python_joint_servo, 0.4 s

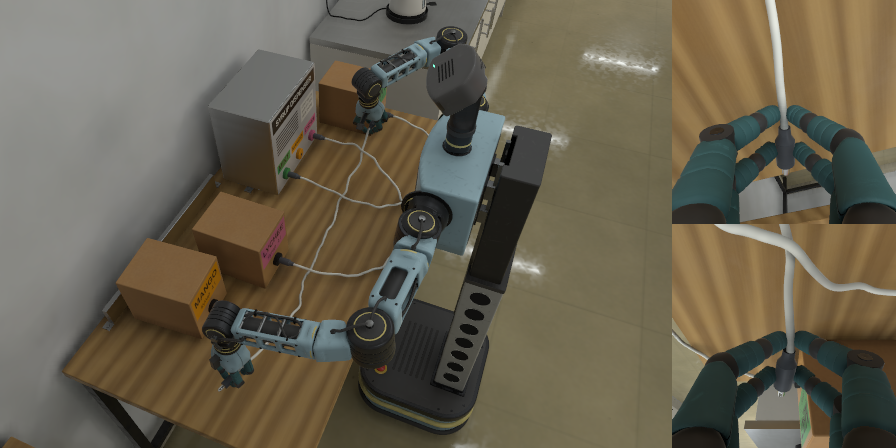R joints 107 71 -105 132 86 -103 59, 362 -304 987, 0 -31 -95, 100 0 0, 3, tips 18 -4 129, 19 15 129, -19 15 131, -19 -14 130. L joints 95 94 -101 88 88 -83 -26, 382 583 924, 1 4 -100, -94 34 0, 3, tips 19 9 132, 19 -10 132, -19 -12 130, -19 15 130. Torso joints 695. Base. Camera -49 1010 2118, 24 -60 -76, -93 -38 0
right.servo_j([1.873, 1.231, -1.839, 2.296, 1.498, -1.796, 1.038])
right.gripper.move(0.003)
right.move_thumb(0.018, -0.004, 0.129)
right.move_index(0.019, 0.015, 0.129)
right.move_middle(-0.019, 0.015, 0.131)
right.move_ring(-0.019, -0.014, 0.130)
left.servo_j([1.651, 1.641, -1.757, 1.530, 1.529, -1.443, -0.452])
left.gripper.move(0.003)
left.move_thumb(0.019, 0.009, 0.132)
left.move_index(0.019, -0.010, 0.132)
left.move_middle(-0.019, -0.012, 0.130)
left.move_ring(-0.019, 0.015, 0.130)
torso.move(0.695)
base.move(0.000, 0.000, 0.000)

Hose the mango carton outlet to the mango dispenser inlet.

right.servo_j([1.882, 1.215, -1.834, 2.288, 1.509, -1.826, 1.042])
right.gripper.move(0.000)
right.move_thumb(0.018, 0.020, 0.113)
right.move_index(0.019, -0.021, 0.106)
right.move_middle(-0.019, -0.026, 0.102)
right.move_ring(-0.019, 0.024, 0.103)
left.servo_j([1.650, 1.641, -1.756, 1.544, 1.530, -1.443, -0.462])
left.gripper.move(0.000)
left.move_thumb(0.019, -0.023, 0.111)
left.move_index(0.019, 0.033, 0.098)
left.move_middle(-0.019, 0.026, 0.102)
left.move_ring(-0.019, -0.025, 0.103)
